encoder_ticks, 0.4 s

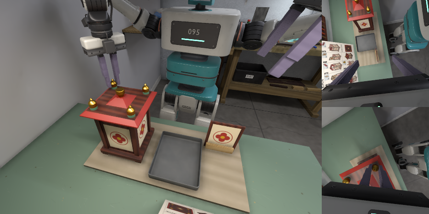R joints 141 41 -133 104 -55 79 164, 435 -232 270, 0 0 -100, -88 48 0, 25. L joints 131 60 -94 99 -51 103 -36, 386 245 409, 2 -31 -95, -100 -8 0, 128. Torso joints 370. Base. Camera 840 122 552, -73 -28 -62, -37 93 1
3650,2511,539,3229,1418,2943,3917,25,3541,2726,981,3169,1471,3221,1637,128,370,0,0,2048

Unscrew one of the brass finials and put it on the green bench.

3575,2553,645,3230,1358,3003,3457,15,3540,2728,980,3171,1470,3220,1636,128,371,0,0,2048
